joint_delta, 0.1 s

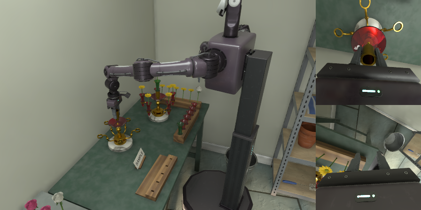R joints 98 84 -122 103 -66 -5 -21, 374 -446 191, 0 0 -100, -78 -62 0, 44. L joints 91 43 -110 62 -73 10 129, 578 365 230, 0 0 -100, -32 95 0, 33. Torso joints 856. Base. Camera -299 1187 984, 49 -71 -51, -83 -56 -3

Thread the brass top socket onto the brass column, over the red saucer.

R501504507504493499500500 L493496498492508498499491 T496 B500500500
